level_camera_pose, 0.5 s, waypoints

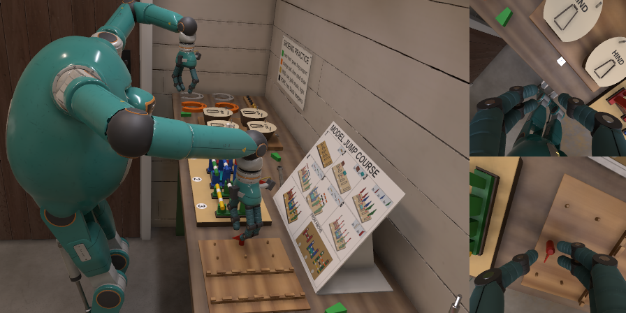R 75 636 923, -1 100 -1, 57 0 -82, 26, tips 0 -22 145, 12 21 146, -12 21 147. L -149 496 1647, 1 100 0, 80 -1 -60, 28, tips 0 23 145, 12 -22 146, -12 -22 147. Base. Camera 685, 4 42 90, 100 -9 0
R519659481499600499557500418026t500500500i500500500m500500500 L463624662501600500580499440028t500500500i500500500m500500500 B500500500

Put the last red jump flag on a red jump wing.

R519663481500600499558499418025t500501500i500498500m500498500 Lt500501500 B501500500
